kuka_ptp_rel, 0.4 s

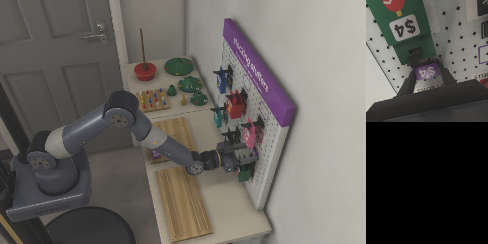R joints 18 60 73 -24 -45 18, 784 -169 226, 100 -2 -1, 2 100 0, 55. Torso joints 527. Base. Camera 335 -869 1177, 18 68 -71, 97 -26 0

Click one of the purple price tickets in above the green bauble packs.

PTP_REL {A1 0.01, A2 0.26, A3 -0.43, A4 -0.24, A5 0.01, A6 0.10}
GRIP(68.7)
SET_base({forward -0.4, left 0.1, turn_left -0.01})
